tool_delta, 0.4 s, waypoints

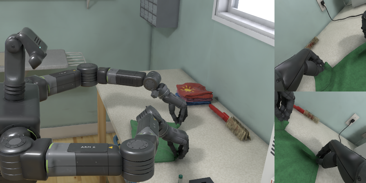R 188 746 1113, 14 98 11, 98 -15 14, 0, tips 15 37 125, 21 52 126, 4 51 127, -13 47 122, -28 49 109. L 212 723 1321, 14 99 -7, -98 15 14, 0, tips 14 -39 125, 22 -51 126, 4 -50 125, -12 -47 122, -28 -49 110. Base. Camera 1638, 1 40 92, 100 -3 0

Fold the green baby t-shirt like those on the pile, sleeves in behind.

R500496494494502500500t502521492i499490496m501493496r500500500l500501500 L504509482506502496500t503480492i498512495m500504498r500500500l500499500 B500500500
